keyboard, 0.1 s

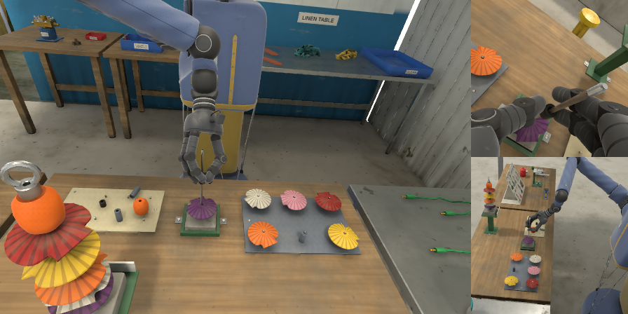R -43 466 532, 7 72 -69, -84 -33 -43, 8, tips 0 -16 176, 15 12 177, -15 16 178. Base. Camera 655, 5 60 80, 100 -9 0

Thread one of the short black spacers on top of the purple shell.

> a1 f20 x8
